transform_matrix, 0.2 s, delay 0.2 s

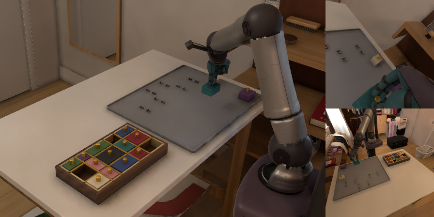R 447 -359 129, 0 0 -100, 24 -97 0, 7, tips 15 35 125, 24 57 126, 6 57 126, -10 41 60, -22 40 54. Base. Camera -55 990 880, 39 -75 -53, -87 -50 6
matrix: 0.972 0.236 0.004 0.447 0.236 -0.972 -0.002 -0.359 0.003 0.003 -1.000 0.129; gripper: 0.007; thumb: 0.015 0.035 0.125; index: 0.024 0.057 0.126; middle: 0.006 0.057 0.126; ring: -0.010 0.041 0.060; little: -0.022 0.040 0.054
base: 0.000 0.000 0.000

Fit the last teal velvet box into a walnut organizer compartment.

matrix: 0.972 0.236 0.000 0.461 0.236 -0.972 0.003 -0.225 0.001 -0.003 -1.000 0.129; gripper: 0.000; thumb: 0.015 0.041 0.123; index: 0.023 0.054 0.125; middle: 0.007 0.053 0.124; ring: -0.010 0.042 0.059; little: -0.021 0.040 0.055
